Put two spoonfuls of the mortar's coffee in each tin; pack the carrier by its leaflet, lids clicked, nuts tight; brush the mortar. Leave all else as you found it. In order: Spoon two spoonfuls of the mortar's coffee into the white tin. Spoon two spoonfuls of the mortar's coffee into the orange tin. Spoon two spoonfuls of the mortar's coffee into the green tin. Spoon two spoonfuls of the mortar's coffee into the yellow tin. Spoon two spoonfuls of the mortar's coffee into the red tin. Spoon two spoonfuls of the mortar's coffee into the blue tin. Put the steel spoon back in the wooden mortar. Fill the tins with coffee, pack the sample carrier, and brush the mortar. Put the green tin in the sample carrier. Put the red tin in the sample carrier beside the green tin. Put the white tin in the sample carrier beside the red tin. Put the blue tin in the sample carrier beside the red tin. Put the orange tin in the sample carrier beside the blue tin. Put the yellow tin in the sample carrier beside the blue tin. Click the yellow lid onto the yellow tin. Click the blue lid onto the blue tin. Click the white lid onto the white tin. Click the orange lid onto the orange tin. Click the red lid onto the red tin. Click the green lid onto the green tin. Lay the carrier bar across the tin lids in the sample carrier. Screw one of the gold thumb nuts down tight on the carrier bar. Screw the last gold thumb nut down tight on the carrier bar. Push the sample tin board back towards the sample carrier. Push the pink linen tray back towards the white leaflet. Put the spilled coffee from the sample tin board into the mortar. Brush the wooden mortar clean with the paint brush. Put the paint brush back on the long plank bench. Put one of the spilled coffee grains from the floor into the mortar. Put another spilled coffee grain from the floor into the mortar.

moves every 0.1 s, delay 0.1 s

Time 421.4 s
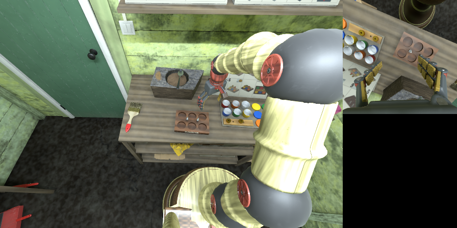C560 R560677368507600501411506455105e554541286 E502560

R477491517500456494460
R477491517500456495460
R476491517500456495460
R476491517500455495460
R477492517500455495462
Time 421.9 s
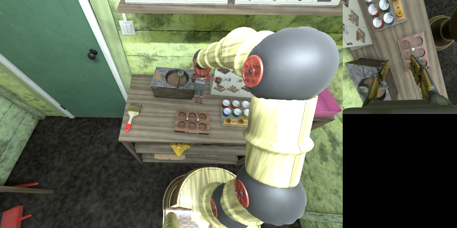C560 R545672379515598510485512402054e546541288 E502560

R477491517500456495500
R477491517500456495500
R476491517500455495500
R476491517500455495500
R477491516500455495500
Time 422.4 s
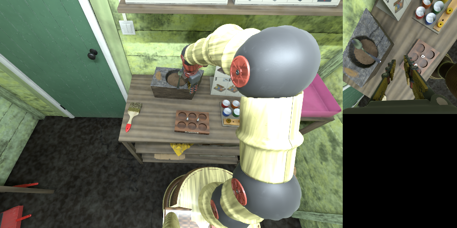C560 R532668390512597520565508425025e542542290 E502560

R477491516500456495500
R480492514500462495500
R484493511500469496500
R489495507500478498500
R494496504501487499500
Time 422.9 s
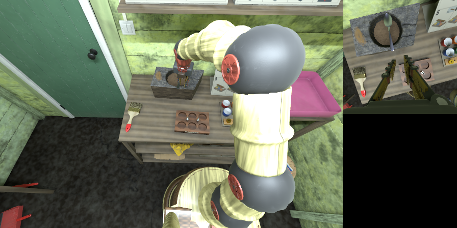C560 R522665397506597525597500477025e540542292 E502560

R498497501501494500500
hold
hold
hold
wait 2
R502497498
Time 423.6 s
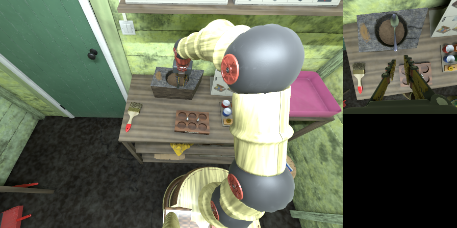C560 R521665398504597526599500485026e540543292 E502560

hold
hold
hold
R500505510
R499514524
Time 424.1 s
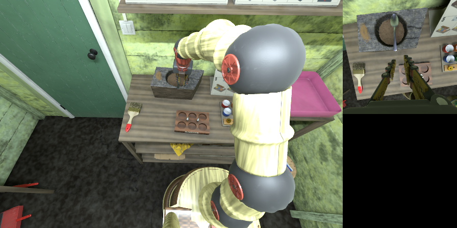C560 R521665400504596526599500485026e539543294 E502560

R497525539499501500500
R496530547
R497527541501501500500
R498518529
R500505513
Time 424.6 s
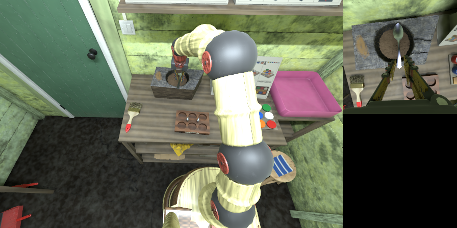C560 R519680419505597524599500483026e536558313 E502560

hold
R502496498
hold
R501499500500501500500
hold
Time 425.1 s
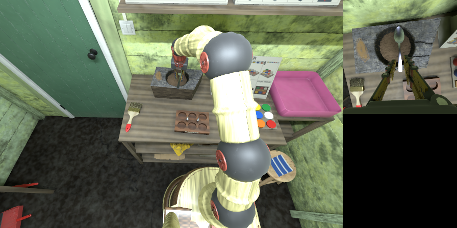C560 R519680421504597526599500483025e536558315 E502560

R501501500500500500500
R502506503
R503512506
R503517509
R502518508
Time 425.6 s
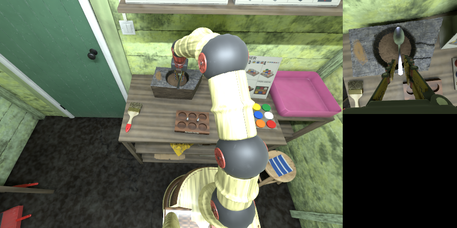C560 R520686424505597525598500483025e535563319 E502560

R502515505
R502510503
R501508501
R501506500
hold
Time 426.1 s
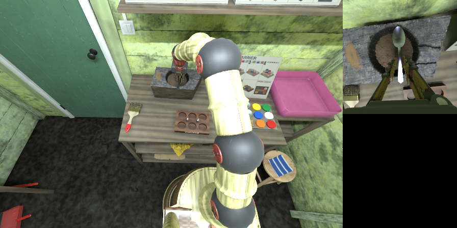C560 R520693426505597525598500483025e535567322 E502560

R501499499
hold
R501498499500499500500
R501498499
hold
R501498498500500500474
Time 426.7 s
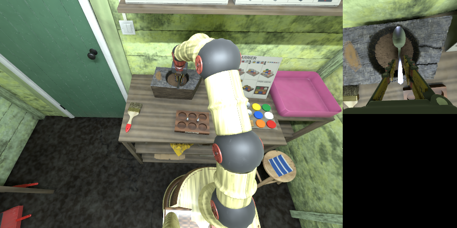C560 R520693426505597525599500484026e535567322 E502560

R501498499
hold
hold
hold
hold
hold
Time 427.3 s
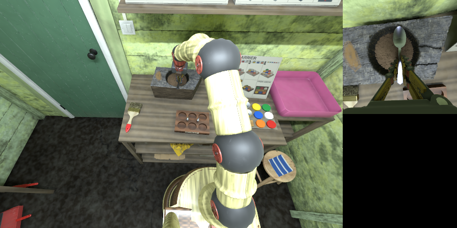C560 R520693426505597525599499484010e535567322 E502560

hold
hold
hold
R501493498
R501483498
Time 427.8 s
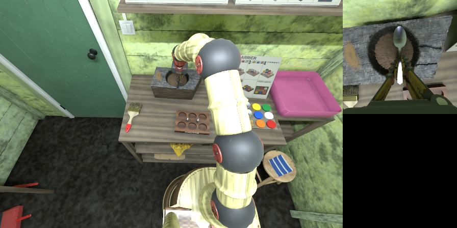C560 R520692426505597525599499484009e535567322 E502560

R501476499
R501474499
R501481499
R501490500
hold
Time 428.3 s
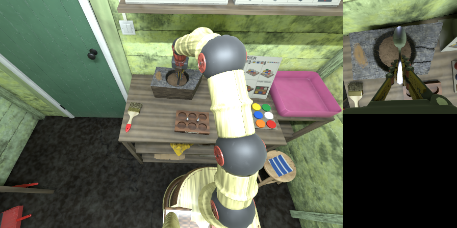C560 R520683426505597525599500483009e536563319 E502560

hold
hold
R502496499503505503500
R502494500507511506500
R504491502511517511500
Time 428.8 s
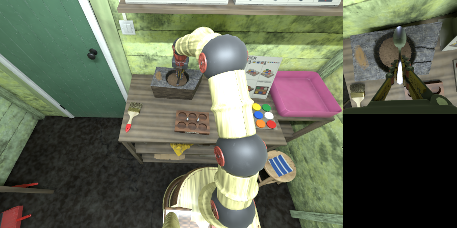C560 R520682427503596529597505476009e537561317 E502560

R506489503514523514500
R507489504516527516500
R507489504517527516500
R506490503514524514500
R505491503512520512500
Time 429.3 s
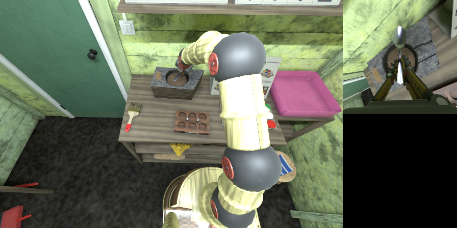C560 R523678429497585553574538444009e540556310 E502560

R504492503511518510500
R504493502511517510500
R505492502511518511500
R506492501511518511500
R506492502512520511500
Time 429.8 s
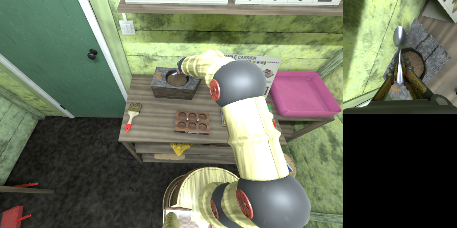C560 R525674432503571571539564434009e541568296 E502560

R506492503514522512500
R507491503515524514500
R508490503516527515500e494533491
R508490503517528516500e488516505
R508492505518529516500e486511513
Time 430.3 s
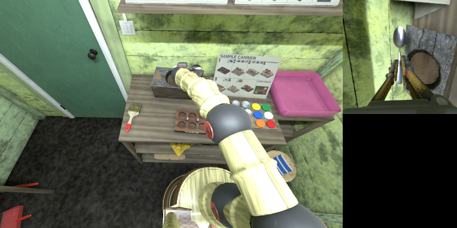C560 R528671434520554581496584445009e540586287 E502560

R508492504518529516500e483511517
R508492503518529516500
R508491502517528516500
R508493502517528516500
R508494502517529516500
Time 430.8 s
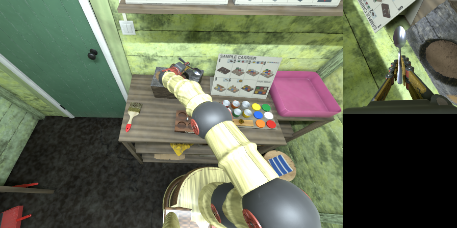C560 R532667436552538577447585494009e531595295 E502560

R508496502517529516500
R508496502517528516500
R508496502517528516500
R508497501517528516500
R507498501517528516500
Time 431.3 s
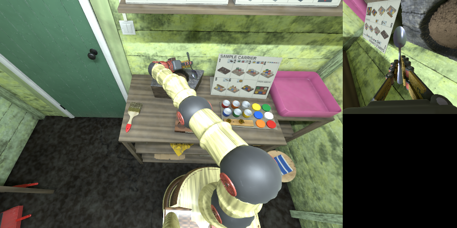C560 R536666438577537553437558551009e523607309 E502560

R507498501517528516500
R507497502517527517500
R507497502517527517500
R507497501517527516500
R506500501515525514500
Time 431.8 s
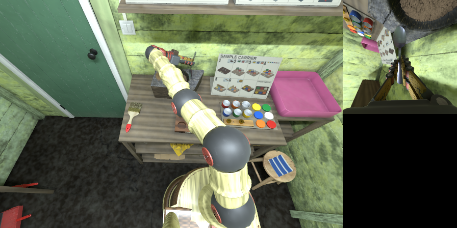C560 R539666439583550523464518591009e519617325 E502560

R504504500512519510500
R501508499509512505500
R498511498505506500500
R495511497502501497500
R493509497
